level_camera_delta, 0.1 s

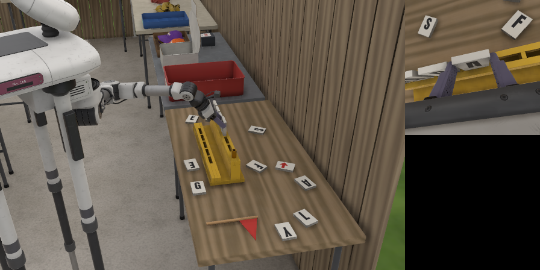R 69 943 1721, 64 75 15, 16 6 -98, 55. Base. Camera 1120, -1 51 86, 100 2 0

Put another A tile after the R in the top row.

R499504501498500499490
